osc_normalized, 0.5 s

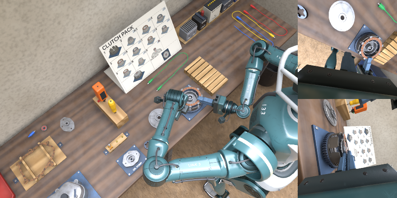R 380 48 78, 91 39 -16, 15 6 99, 3. L 382 192 145, -2 -20 -98, 32 -93 18, 0. Base. Camera 82 597 1328, 34 -27 -90, -68 -74 -4

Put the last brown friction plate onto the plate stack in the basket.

[-0.001, 0.001, -0.020, 0.003, -0.002, 0.009, 1.00, 0.000, 0.000, 0.000, 0.000, 0.000, 0.000, 0.99, 0.000, 0.000, 0.000]
